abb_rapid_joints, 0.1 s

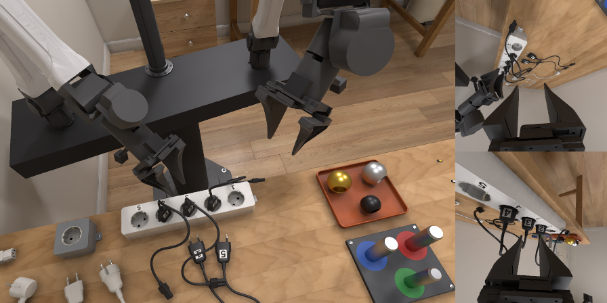R joints 36 3 137 -13 94 -3, 398 -71 93, 68 42 -60, -57 82 -8, 34. L joints 14 17 78 57 59 -44, 465 136 229, 27 -60 -75, 91 41 0, 50. Camera 700 -61 628, -53 20 -83, 38 92 -2
T_ROB_R: MoveAbsJ [36.0,3.5,136.7,-13.3,93.5,-3.2], vmax, fine, tool0;
T_ROB_R: g_MoveTo 34.3;
T_ROB_L: MoveAbsJ [13.9,17.2,77.6,56.6,58.9,-43.8], vmax, fine, tool0;
T_ROB_L: g_MoveTo 50.1;

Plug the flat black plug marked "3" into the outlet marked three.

T_ROB_R: MoveAbsJ [37.5,-4.4,132.3,4.4,95.0,-0.3], vmax, fine, tool0;
T_ROB_R: g_MoveTo 34.7;
